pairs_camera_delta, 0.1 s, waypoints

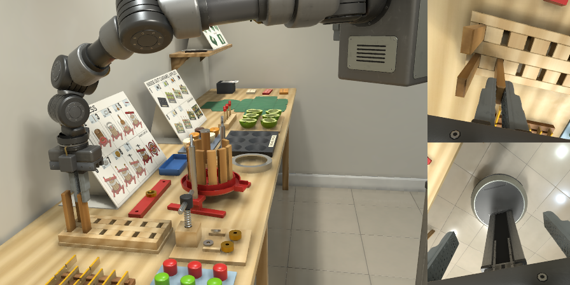R 393 -307 1175, 5 96 29, 82 -20 53, 110. L -311 127 972, 5 96 29, 98 2 -22, 9. Base. Camera 511, -5 -96 -29

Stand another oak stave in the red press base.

R: position x=+0 y=+0 z=+0 | L: position x=+8 y=-95 z=-20 rotation rx=+0.1 ry=-0.8 rz=-0.2 grip=-9 | base forward=+0 left=+0 turn_left=+0.0
